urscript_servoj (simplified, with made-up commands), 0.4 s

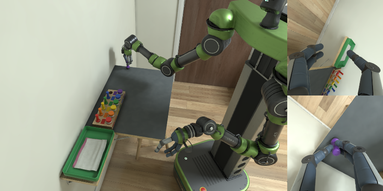R joints 57 37 72 -13 -71 -161, 422 -786 62, 0 0 -100, -24 97 0, 6, tips 0 -13 145, 12 8 146, -12 12 147. L joints -28 -17 139 -41 -46 -146, 499 109 162, 71 0 -71, 71 0 71, 60, tips 0 39 145, 12 -38 146, -12 -38 147. Torso joints 506. Base. Camera 764 595 1045, -24 -68 -69, -95 33 0
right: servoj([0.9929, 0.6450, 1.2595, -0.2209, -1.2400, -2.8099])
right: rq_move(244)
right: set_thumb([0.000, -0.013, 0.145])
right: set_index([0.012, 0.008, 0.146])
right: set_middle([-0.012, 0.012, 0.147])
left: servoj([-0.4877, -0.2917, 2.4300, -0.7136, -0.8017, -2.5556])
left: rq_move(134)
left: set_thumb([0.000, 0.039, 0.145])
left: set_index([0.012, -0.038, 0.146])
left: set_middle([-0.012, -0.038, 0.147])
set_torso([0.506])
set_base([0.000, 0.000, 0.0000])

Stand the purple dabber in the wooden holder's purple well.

right: servoj([0.9671, 0.6540, 1.3470, -0.2095, -1.3324, -2.8396])
right: rq_move(255)
right: set_thumb([0.000, -0.008, 0.142])
right: set_index([0.012, 0.004, 0.145])
right: set_middle([-0.012, 0.007, 0.145])
set_base([0.000, 0.000, -0.0001])
